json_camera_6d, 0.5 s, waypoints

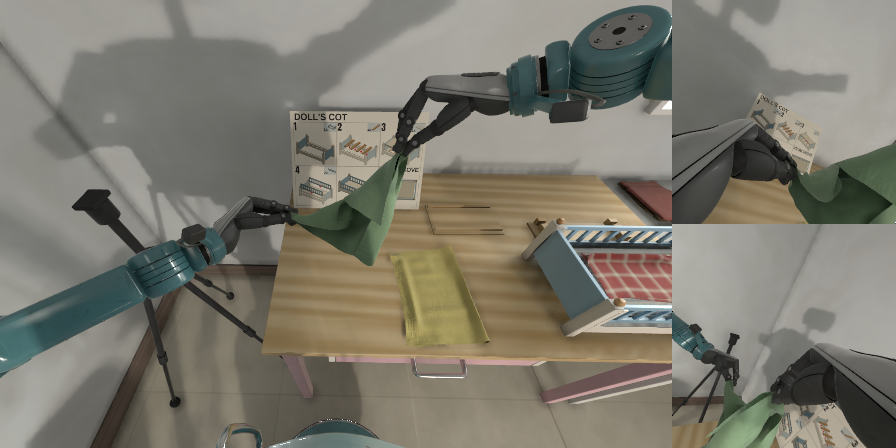R 106 -116 397, -48 59 65, -70 -71 14, 0, tips 15 45 125, 23 54 127, 2 52 126. L -89 -13 513, 95 4 31, 18 74 -65, 0, tips 16 -47 125, 22 -54 127, 4 -45 123. Base. Head 0 49. Camera 1420, 0 -66 -75
{"right": {"position": [0.106, -0.116, 0.397], "rotation": [-0.537, 0.386, -0.750, -0.696, -0.705, 0.135], "gripper": 0.000, "thumb": [0.015, 0.045, 0.125], "index": [0.023, 0.054, 0.127], "middle": [0.002, 0.052, 0.126]}, "left": {"position": [-0.089, -0.013, 0.513], "rotation": [0.258, -0.669, -0.697, 0.177, 0.742, -0.647], "gripper": 0.000, "thumb": [0.016, -0.047, 0.125], "index": [0.022, -0.054, 0.127], "middle": [0.004, -0.045, 0.123]}, "base": [0.000, 0.000, 0.000], "head": [-0.001, 0.849]}

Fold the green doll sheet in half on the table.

{"right": {"position": [0.128, -0.091, 0.426], "rotation": [-0.567, 0.095, -0.818, -0.473, -0.851, 0.229], "gripper": 0.000, "thumb": [0.019, 0.077, 0.109], "index": [0.019, 0.031, 0.116], "middle": [0.005, 0.041, 0.119]}, "left": {"position": [-0.107, -0.050, 0.474], "rotation": [0.577, -0.594, -0.561, 0.141, 0.748, -0.648], "gripper": 0.000, "thumb": [0.020, -0.084, 0.104], "index": [0.019, -0.027, 0.113], "middle": [0.005, -0.036, 0.117]}, "base": [0.000, 0.000, 0.000], "head": [-0.001, 0.849]}
